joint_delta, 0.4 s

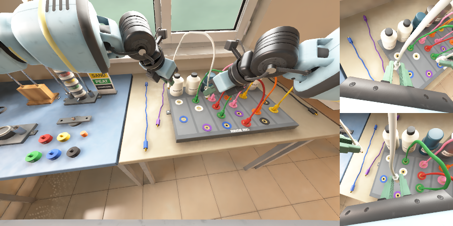R joints 137 48 -93 115 -100 65 39, 570 -147 174, 48 30 -82, 53 -85 0, 16. L joints 143 22 -100 93 -94 59 38, 617 5 189, 46 -33 -83, -60 -80 -2, 16. Torso joints 297. Base. Head 0 48. Camera 226 0 436, 67 0 -74, 0 -100 0

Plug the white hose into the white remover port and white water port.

R477476466563283515771484 L461486482504365412581484 T499 B500500500 E500500
